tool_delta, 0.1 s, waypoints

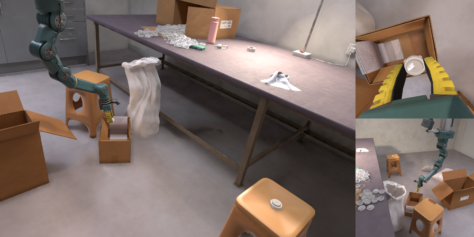R -360 921 1503, 21 98 4, 20 -1 -98, 42. Base. Camera 1243, 6 50 87, 99 -11 0

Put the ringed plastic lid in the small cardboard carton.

R490499540507506474497 B500500500
